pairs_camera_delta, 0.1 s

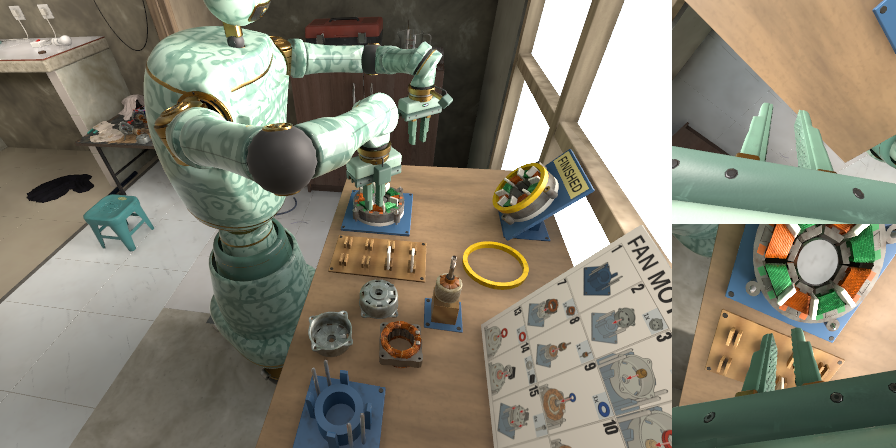R 88 -51 831, 7 76 65, 90 -33 30, 17. L 235 -247 1031, 7 76 64, -92 30 -25, 24. Base. Camera 593, -7 -76 -64

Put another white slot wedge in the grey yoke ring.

R: position x=+10 y=+37 z=-45 rotation rx=+0.6 ry=+13.6 rz=+11.0 | L: position x=+0 y=+0 z=+0 | base forward=+0 left=+0 turn_left=+0.0
